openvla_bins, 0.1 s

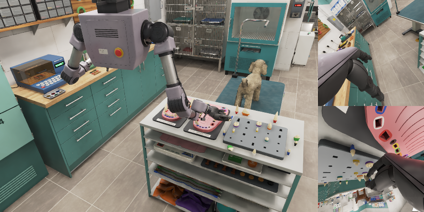R 451 78 1399, 93 14 -35, 27 37 89, 3, tips 15 33 125, 21 57 126, 5 45 66, -12 42 59, -28 39 54. L -384 -312 1758, 5 85 52, -36 50 -79, 96, tips 15 12 123, 26 -105 124, 5 -106 125, -16 -106 122, -40 -102 103. Base. Camera 922, -5 -85 -52

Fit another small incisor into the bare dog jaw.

125 127 127 106 119 120 1 128 128 128 128 128 128 128 128 128 128 128 128 128 128 128 128 128 128 128 128 128 255 128 128 128 128 128 128 128 128 128 128 128 128 128 128 128 128 128 128
